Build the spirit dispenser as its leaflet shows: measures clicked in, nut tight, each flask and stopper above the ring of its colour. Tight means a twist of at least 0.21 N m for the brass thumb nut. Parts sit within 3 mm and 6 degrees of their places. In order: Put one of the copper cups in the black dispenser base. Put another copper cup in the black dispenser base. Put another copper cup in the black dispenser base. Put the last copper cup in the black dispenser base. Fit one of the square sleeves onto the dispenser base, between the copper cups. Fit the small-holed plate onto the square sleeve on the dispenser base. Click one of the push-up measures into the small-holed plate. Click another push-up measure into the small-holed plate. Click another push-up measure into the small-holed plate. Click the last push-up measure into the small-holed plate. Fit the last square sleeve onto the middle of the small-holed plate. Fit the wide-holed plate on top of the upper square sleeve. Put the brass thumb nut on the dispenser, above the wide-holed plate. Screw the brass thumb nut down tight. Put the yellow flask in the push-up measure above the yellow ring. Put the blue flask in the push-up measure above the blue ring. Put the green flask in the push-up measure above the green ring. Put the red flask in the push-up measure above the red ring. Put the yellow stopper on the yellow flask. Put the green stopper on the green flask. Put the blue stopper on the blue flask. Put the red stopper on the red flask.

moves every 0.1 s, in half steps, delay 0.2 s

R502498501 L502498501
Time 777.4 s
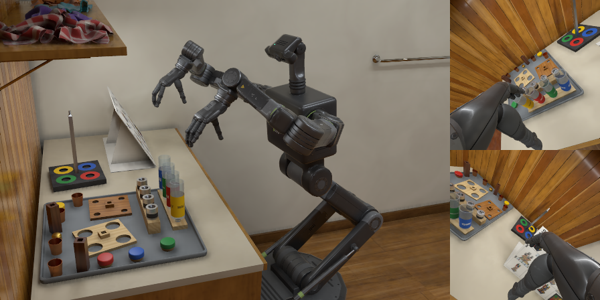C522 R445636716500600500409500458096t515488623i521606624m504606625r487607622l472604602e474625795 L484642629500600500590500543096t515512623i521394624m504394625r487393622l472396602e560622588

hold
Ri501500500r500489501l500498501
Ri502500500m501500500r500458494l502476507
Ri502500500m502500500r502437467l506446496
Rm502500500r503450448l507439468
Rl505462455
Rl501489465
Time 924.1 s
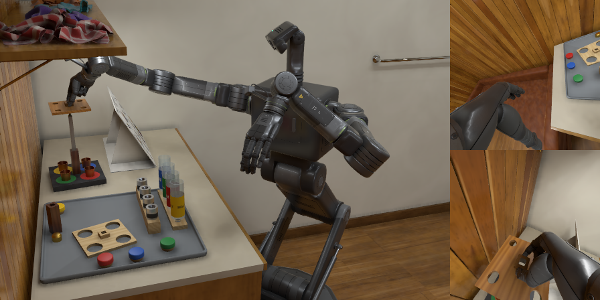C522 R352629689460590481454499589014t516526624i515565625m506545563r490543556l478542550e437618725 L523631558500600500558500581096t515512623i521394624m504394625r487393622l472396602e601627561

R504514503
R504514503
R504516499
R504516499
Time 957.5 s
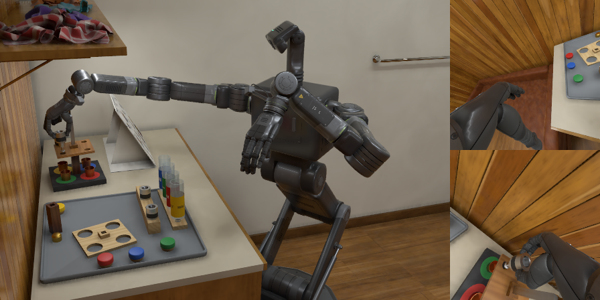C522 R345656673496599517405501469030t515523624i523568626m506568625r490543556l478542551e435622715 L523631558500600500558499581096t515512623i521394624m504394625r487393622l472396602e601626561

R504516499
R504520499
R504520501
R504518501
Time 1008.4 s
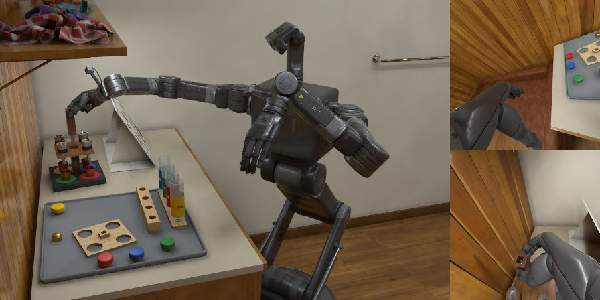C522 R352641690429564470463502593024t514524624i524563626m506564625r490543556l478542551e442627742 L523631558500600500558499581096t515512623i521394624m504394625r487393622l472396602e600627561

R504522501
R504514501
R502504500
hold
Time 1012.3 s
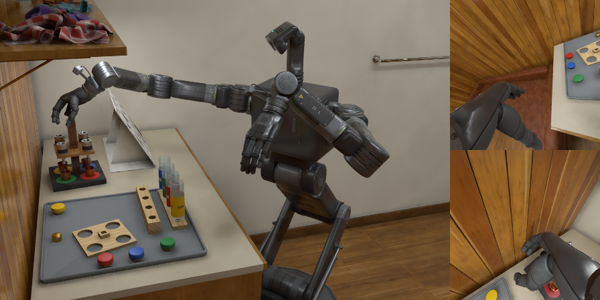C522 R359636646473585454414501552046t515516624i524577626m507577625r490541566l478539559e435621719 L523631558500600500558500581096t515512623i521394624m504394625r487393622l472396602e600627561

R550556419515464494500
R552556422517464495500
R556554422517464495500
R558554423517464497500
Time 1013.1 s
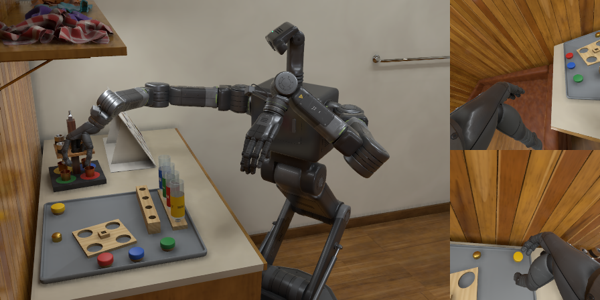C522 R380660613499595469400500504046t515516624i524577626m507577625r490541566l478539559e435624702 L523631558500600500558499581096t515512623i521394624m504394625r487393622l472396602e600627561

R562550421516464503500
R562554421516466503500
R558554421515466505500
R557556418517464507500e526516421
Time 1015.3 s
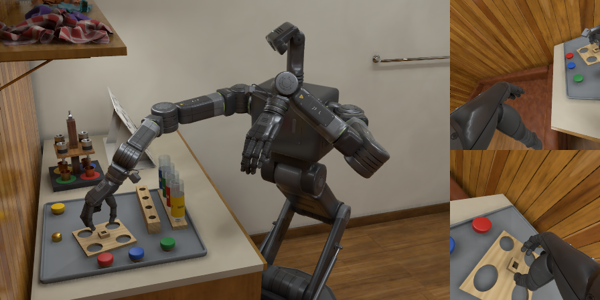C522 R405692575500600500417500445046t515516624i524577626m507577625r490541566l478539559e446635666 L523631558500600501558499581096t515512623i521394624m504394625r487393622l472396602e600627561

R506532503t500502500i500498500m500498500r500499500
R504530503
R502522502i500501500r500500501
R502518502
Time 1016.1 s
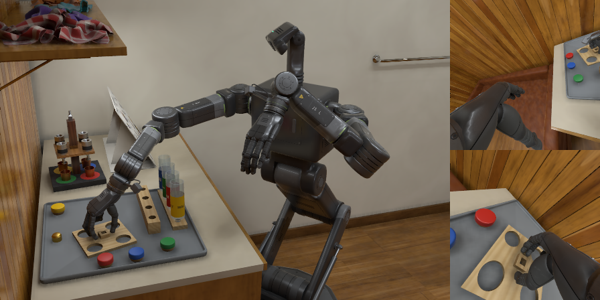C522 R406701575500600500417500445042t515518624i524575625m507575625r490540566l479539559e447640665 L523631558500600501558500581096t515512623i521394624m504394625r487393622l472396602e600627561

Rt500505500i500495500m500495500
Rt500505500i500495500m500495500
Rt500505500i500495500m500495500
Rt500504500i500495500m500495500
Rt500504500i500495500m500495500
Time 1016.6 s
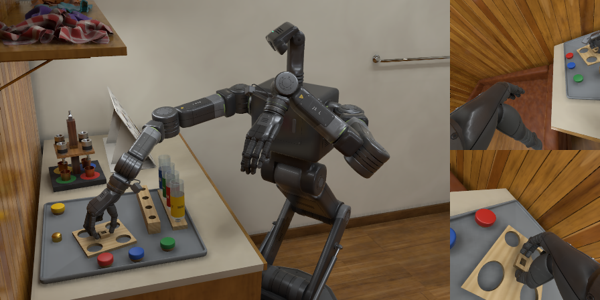C522 R406701575500600500417500445032t515523624i524570625m507570625r490540566l479539559e447640665 L523631558500600501558500581096t515512623i521394624m504394625r487393622l472396602e600627561

Rt500499500i500495500m500499500
Rt500507498i499497499m499496498r500500499
Rt501516496i499494498m499493497r500500497l501500498
Rt502524493i499491497m499490496
Rt502522493i499491497r500500497l501500497
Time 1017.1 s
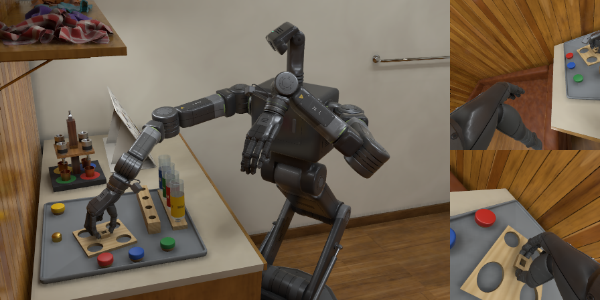C522 R406701575500600500417500445026t515525624i524566625m506566625r490540566l479539559e447640665 L523631558500600501558499581096t515512623i521394624m504394625r487393622l472396602e600627561

Ri499490497m500490496r500500497
Rt502521494r500500497l501500498
Rr500500497l500500498
hold
Rr500501497l500500498
R502482502
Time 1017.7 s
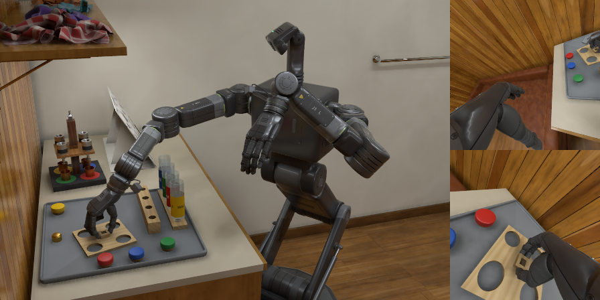C522 R406701575500600500417500445025t515527624i524566625m506566625r490540560l479539555e447640665 L523631558500600501558499581096t515512623i521394624m504394625r487393622l472396602e600627561

R499458506r500501497l500501498
R491436527
R479428561500502500500e463462561
R469430588500504500500r499501499l500501499e457460586
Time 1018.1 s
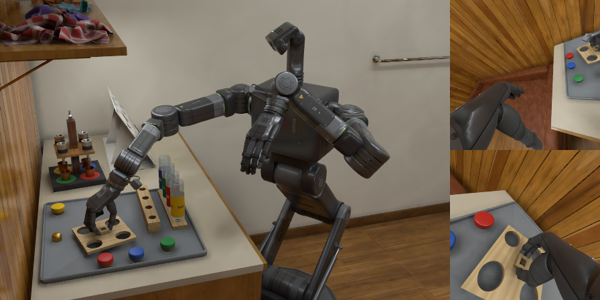C522 R405696576500600500417500445025t515527624i524566625m506566625r490541557l479540552e446638666 L523631558500600501558499581096t515512623i521394624m504394625r487393622l472396602e600627561

R465434598e462466593
R465436598500502498500e470472592
R465434596500502498500r500502499l500501499e477474587
R466430594500504500500e484474584
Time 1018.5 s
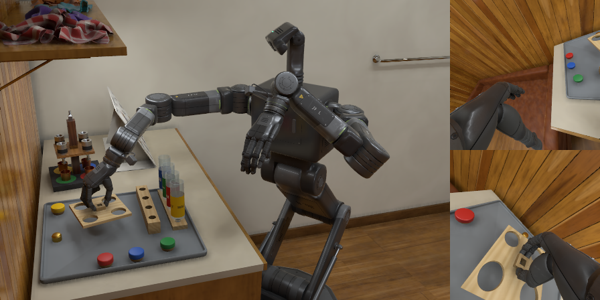C522 R399683592500600500416499446025t515527624i524566625m506566625r490542556l478541551e439631681 L523631558500600501558500581096t515512623i521394624m504394625r487393622l472396602e600627561

R466426590e489472575
R465420587
R467420586500502498500
R467418584
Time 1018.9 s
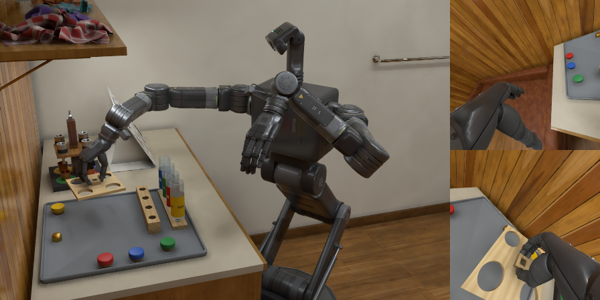C522 R392669611499600499415499448025t515527624i524566625m506566625r490543556l478542550e435626699 L523631558500600501558499581096t515512623i521394624m504394625r487393622l472396602e600627561

R466416577502504500500
R465412575
R465412575500504500500
R462416579
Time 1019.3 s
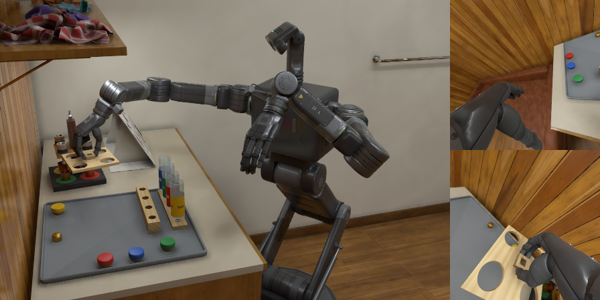C522 R385653627500600500414500450025t515527624i524566625m506566625r490543556l478542550e435621711 L523631558500600500558499581096t515512623i521394624m504394625r487393622l472396602e600627561

R460420580500504500500
R457426584
R455434588502504500500e507478519
R452444593502504500500e506478521
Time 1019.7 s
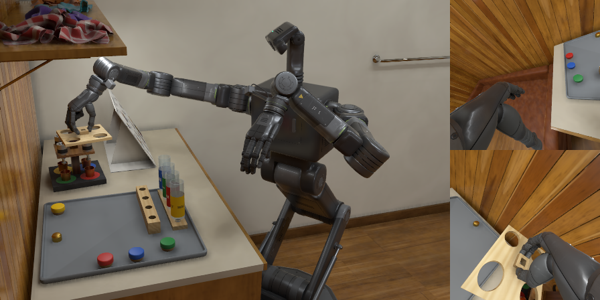C522 R375636645500600499412500452025t515527624i524566625m506566625r490543556l478542550e436617719 L523631558500600500558499581096t515512623i521394624m504394625r487393622l472396602e600627561

R449454595500506500500
R448464601500506502500
R448478605500506500500
R448486603500506500500
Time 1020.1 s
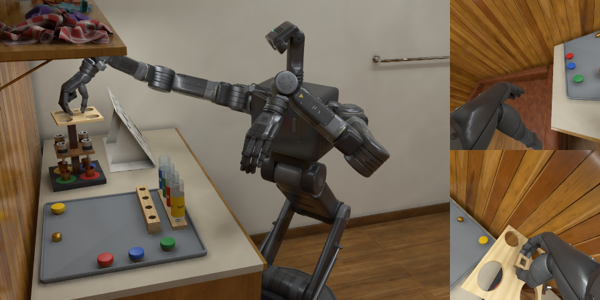C522 R366627662501600500411500455025t515527624i524566625m506566625r490543556l478542550e437614722 L523630558500600500558500581096t515512623i521394624m504394625r487393622l472396602e601626561

R451494597500506500500
R459500584502506502500
R471504562
R486504536
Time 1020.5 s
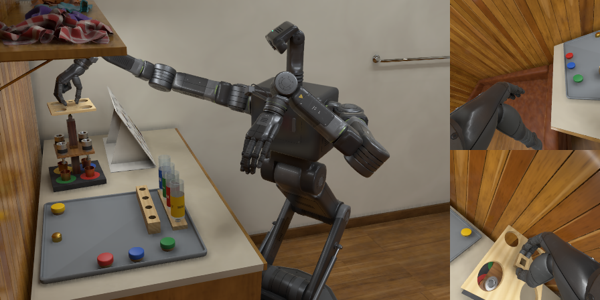C522 R355626682501600499409501458025t515527624i524566625m506566625r490543556l478542550e438613725 L523631558500600500558500581096t515512623i521394624m504394625r487393622l472396602e601627561

R495502515
R501500504
hold
R504498499500502500500
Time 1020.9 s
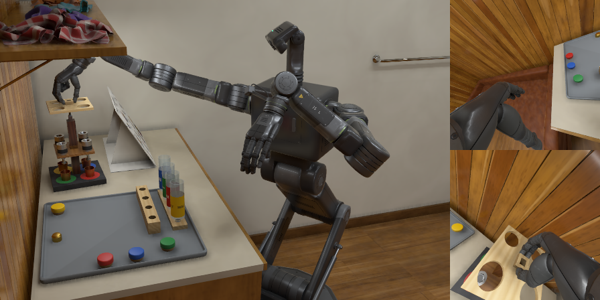C522 R351627689500600500409500459025t515527624i524566625m506566625r490543556l478542550e438613725 L523631558500600500558500581096t515512623i521394624m504394625r487393622l472396602e601627561

hold
hold
hold
hold
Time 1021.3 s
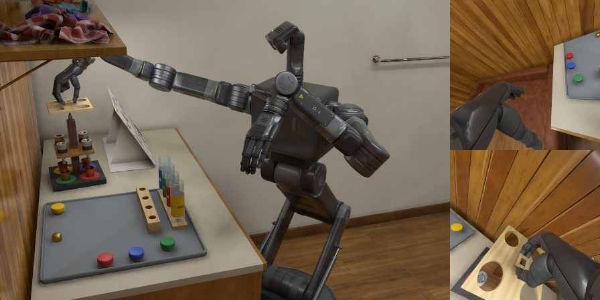C522 R351628689500600500408500460025t515527624i524566625m506566625r490543556l478542550e438613725 L523631558500600500558499581096t515512623i521394624m504394625r487393622l472396602e601627561

hold
R506494499
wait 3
R504502501
R502510502
R502514502
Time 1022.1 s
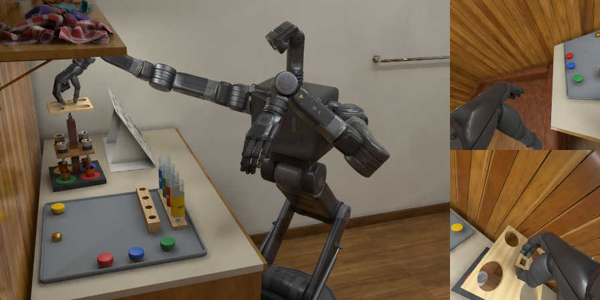C522 R352628688500600500408500460025t515527624i524566625m506566625r490543556l478542550e438613726 L523631558500600500558499581096t515512623i521394624m504394625r487393622l472396602e601627561

R502514500
R502514500500500502500
R504514501
R504514501
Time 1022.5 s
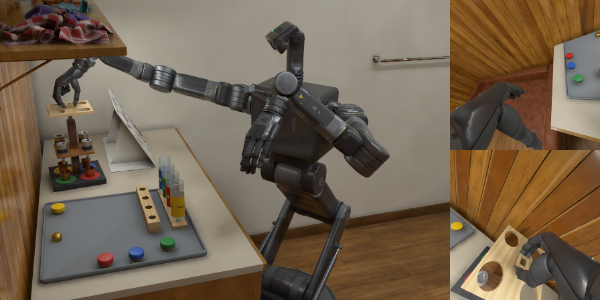C522 R351631689500600500408500460025t515527624i524566625m506566625r490543556l478542550e438615727 L523631558500600500558499581096t515512623i521394624m504394625r487393622l472396602e601627561

R504514501
R502514500
R504514501
R504514501500498500500i498489497m500490497
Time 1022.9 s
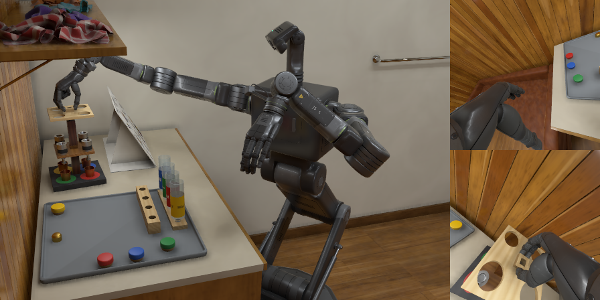C522 R351635689500600500408500460025t515527624i524566625m506566625r490543556l478542550e438617729 L523631558500600500558500581096t515512623i521394624m504394625r487393622l472396602e601627561

R504516501
R504512501500496500500
R504508501500494500500
R504504501500494500500
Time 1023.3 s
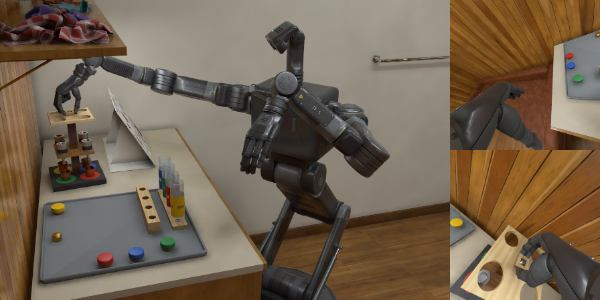C522 R351639689500600500409500459025t515527624i524566625m507566625r490543556l478542550e438619730 L523631558500600500558499581096t515512623i521394624m504394625r487393622l472396602e601627561

R504504501500494500500
R504502501500494500500
R504502501
hold
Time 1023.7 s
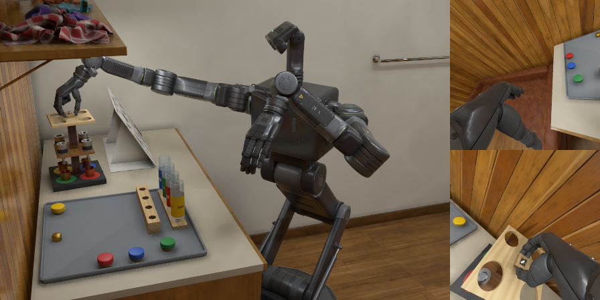C522 R351640689500600500411500455025t515527624i524566625m507566625r490543556l478542550e438620731 L523631558500600500558499581096t515512623i521394624m504394625r487393622l472396602e601627561

hold
R504498501
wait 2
R504498501500498500500t500511497i499494498m499495498
Rt500499500i500499500m500499500
Ri500501500m500501500
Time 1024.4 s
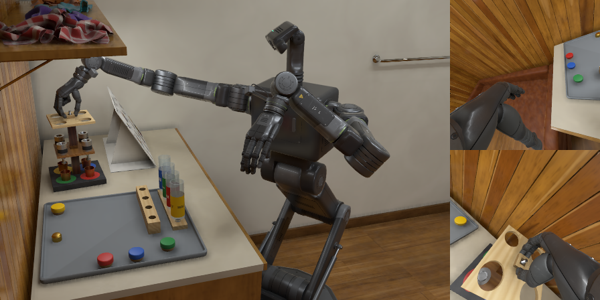C522 R351641689500600500411500454025t515527624i524566625m507566625r490543556l478542550e438620731 L523631558500600500558500581096t515512623i521394624m504394625r487393622l472396602e601627561

R504496501t500499500i500501500m500502500
Rt500498500i500502500m500502500
R504494501t500497500i500503500m500502500
Rt500492500i500509500m500508500r500498504l501499503
Ri500507500l500499503
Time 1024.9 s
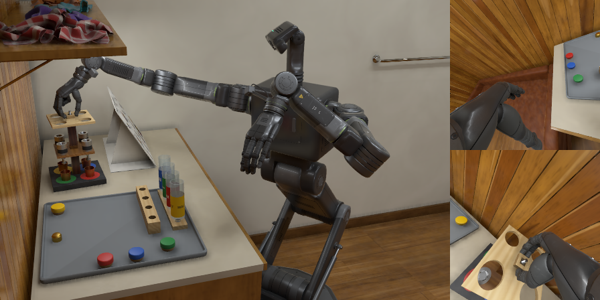C522 R351641689500600500412500453030t515524624i524569625m507569626r490543556l478542550e438620731 L523631558500600500558499581096t515512623i521394624m504394625r487393622l472396602e601627561

Rr500498507l501498506
Rr500500504l500499503
Rr500500504
R504482501r500500502l500500502
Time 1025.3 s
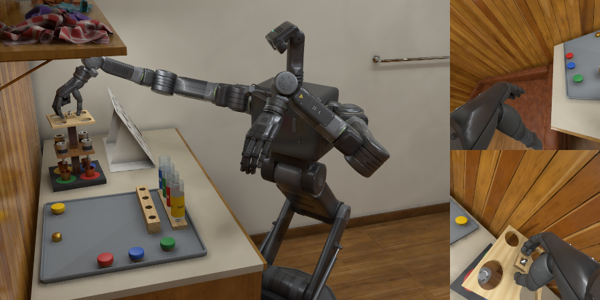C522 R351641689500600500412500453045t515517624i524577625m507577626r490541561l478540555e438620731 L523631558500600500558500581096t515512623i521394624m504394625r487393622l472396602e601627561

R504460501r500500502e497478483
R504444499r500500502e498468477
R504442501l501500502
R504454499r500499501
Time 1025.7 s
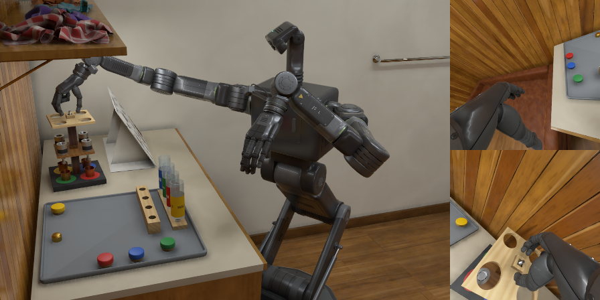C522 R351636689500600500412500453045t515517624i524577625m507577626r490541564l478540558e438618730 L523631558500600500558499581096t515512623i521394624m504394625r487393622l472396602e601627561

hold
R504492503l500499501
hold
hold
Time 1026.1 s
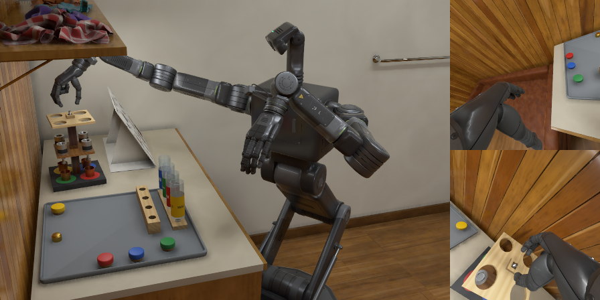C522 R351629688500600500412500453045t515517624i524577625m507577626r490540566l479540559e438613726 L523631558500600501558499581096t515512623i521394624m504394625r487393622l472396602e600627561

B500500501
B502502510
B506506527
B510511546
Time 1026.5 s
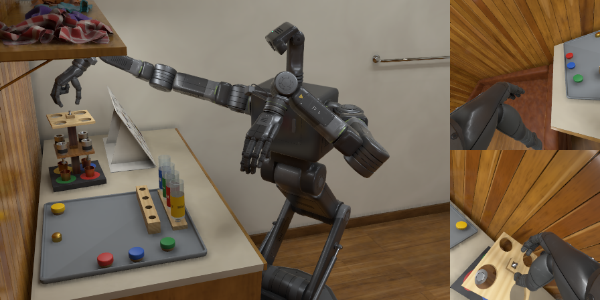C522 R351629688500600500412500453045t515517624i524577625m507577626r490540566l478539560e438614726 L523631558500600500558500581096t515512623i521394624m504394625r487393622l472396602e600627561

R504496491 B512514559
B513515562
B513514558
B510511546
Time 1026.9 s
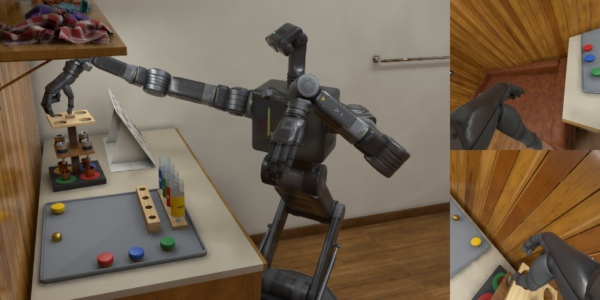C522 R354629653500600500419500442045t515517624i524577625m507577626r490540566l478539560e435614707 L541631547500600500547500588096t515512623i521394624m504394625r487393622l472396602e615627560

B506506528
B503502515
B504502517
B508506534
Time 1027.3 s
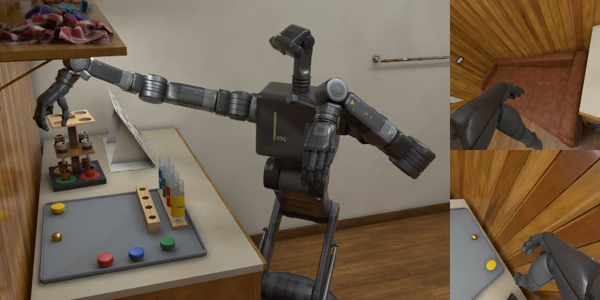C522 R360629623500600501426500433045t515517624i524577625m507577626r490540566l478539560e434614682 L559631540500600501536500593096t515512623i521394624m504394625r487393622l472396602e633627562

B513509551
B516511561
B517511562
B514510554
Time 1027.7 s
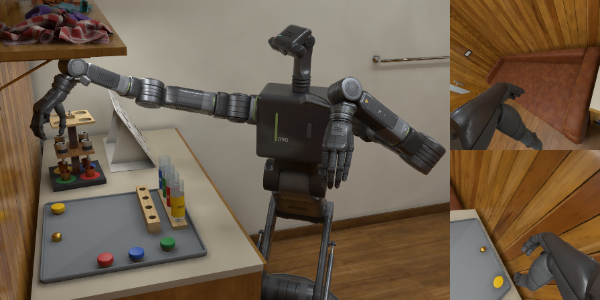C522 R366629599500600500434500425045t515517624i524577625m507577626r490540566l478539560e434614667 L573630536500600500526500597096t515512623i521394624m504394625r487393622l472396602e642627564

B510507539
B505503520
hold
hold
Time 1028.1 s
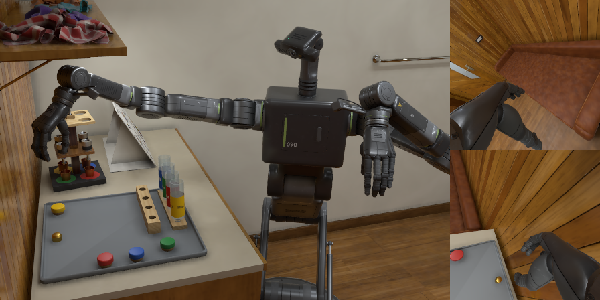C522 R380629563499600501445500417045t515517624i524577625m507577626r490540566l478539560e438613640 L593631530500600501512499599096t515512623i521394624m504394625r487393622l472396602e659627570

hold
hold
hold
hold
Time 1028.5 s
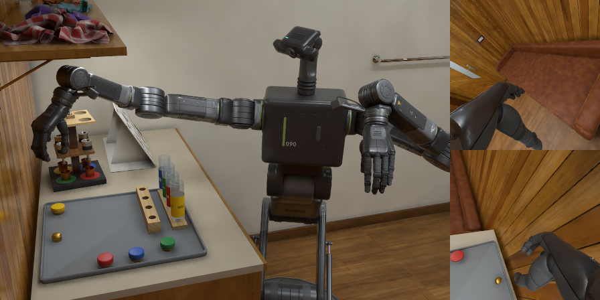C522 R380630564500600500445500417045t515517624i524577625m507577626r490540566l478539560e438614638 L593630532500600500512500599096t515512623i521394624m504394625r487393622l472396602e660627570

hold
hold
E495500
E473500
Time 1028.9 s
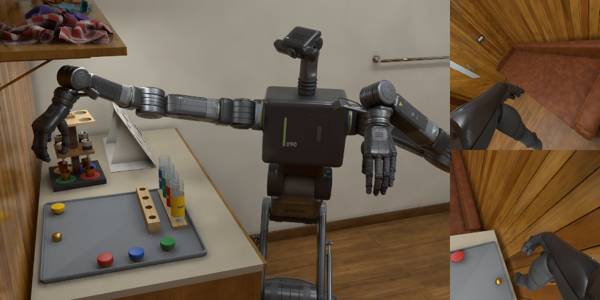C522 R380629564500600500445500417045t515517624i524577625m507577626r490540566l478539560e438613638 L593631531500600501512499599096t515512623i521394624m504394625r487393622l472396602e660627571

R504496501 E441500
E408500
E388500
L504498502 E387500
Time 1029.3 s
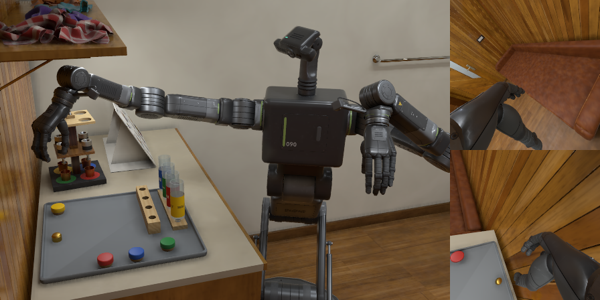C522 R380629564500600500445500417045t515517624i524577625m507577626r490540566l478539560e438613638 L593631531500600501512499599096t515512623i521394624m504394625r487393622l472396602e660627571

E407500
E441500
hold
hold
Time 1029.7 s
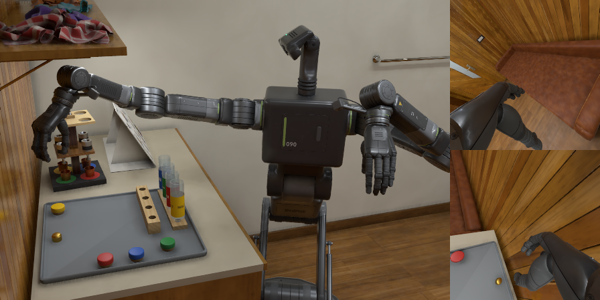C522 R380629564500600500445500417045t515517624i524577625m507577626r490540566l478539560e438613638 L593631531500600500512500599096t515512623i521394624m504394625r487393622l472396602e660627571

hold
hold
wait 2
R494520504500492500500
R484548503500486500500
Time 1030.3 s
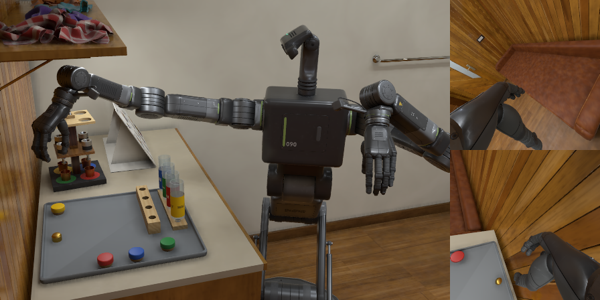C522 R380629564500600500445500417045t515517624i524577625m507577626r490540566l478539560e438613638 L593631531500600501512499599096t515512623i521394624m504394625r487393622l472396602e660627571

R474578505500480500500
R472592505498478500500
R474602509498480500500
R480606511498484500500
